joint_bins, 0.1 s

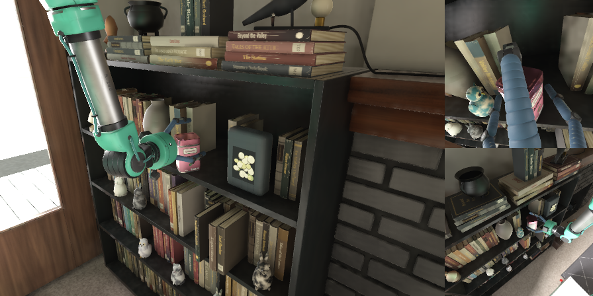R joints 14 12 65 93 -30 -74 -25, 772 -36 397, 96 26 -13, 29 -82 50, 124. Torso joints 244. Camera 162 -711 715, 71 61 -36, 65 -76 1

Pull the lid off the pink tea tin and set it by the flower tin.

129 126 129 131 127 127 128 247 128
